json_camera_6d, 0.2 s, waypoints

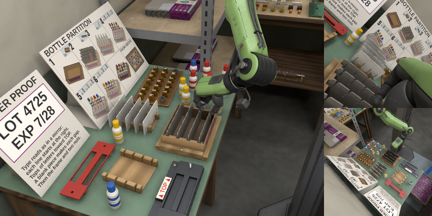R 128 3 912, 4 60 80, -89 -34 29, 9, tips 15 29 125, 16 61 125, 6 44 74, -10 40 66. Base. Camera 688, -5 -78 -62
{"arm": {"position": [0.128, 0.003, 0.912], "rotation": [-0.446, 0.727, -0.522, -0.894, -0.338, 0.293], "gripper": 0.009, "thumb": [0.015, 0.029, 0.125], "index": [0.016, 0.061, 0.125], "middle": [0.006, 0.044, 0.074], "ring": [-0.010, 0.040, 0.066]}, "base": [0.000, 0.000, 0.000]}

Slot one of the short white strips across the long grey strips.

{"arm": {"position": [0.126, -0.016, 0.897], "rotation": [-0.447, 0.727, -0.520, -0.893, -0.336, 0.299], "gripper": 0.004, "thumb": [0.015, 0.032, 0.124], "index": [0.016, 0.060, 0.125], "middle": [0.006, 0.044, 0.074], "ring": [-0.010, 0.040, 0.066]}, "base": [0.000, 0.000, 0.000]}
